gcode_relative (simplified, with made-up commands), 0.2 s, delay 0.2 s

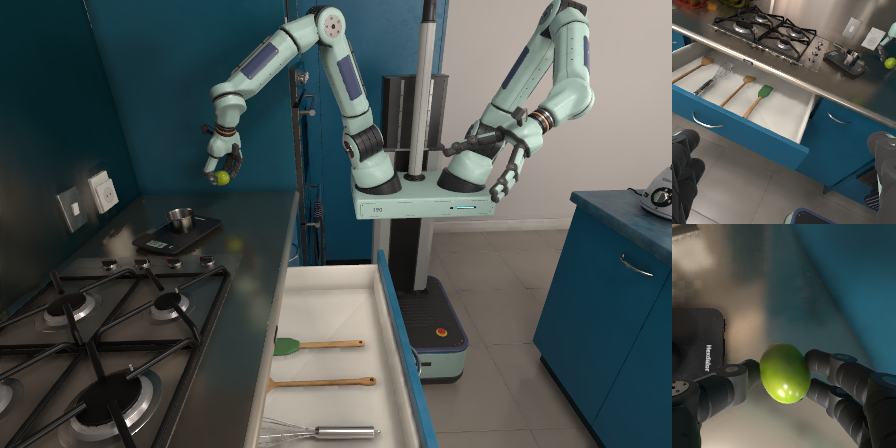R 213 -709 292, -33 -30 -90, -85 51 14, 39, tips 0 -32 176, 15 28 178, -15 31 178. L 504 7 391, 15 -81 -57, -88 -37 30, 152, tips 0 92 177, 15 -91 178, -15 -91 178. Camera 1334 -354 681, -89 2 -46, 3 100 -2

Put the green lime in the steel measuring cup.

T1 G91 G1 X42.1 Y-19.5 Z-0.7 A-0.7 B0.1 C5.0 S24.8
T2 G91 G1 X0.0 Y0.1 Z0.0
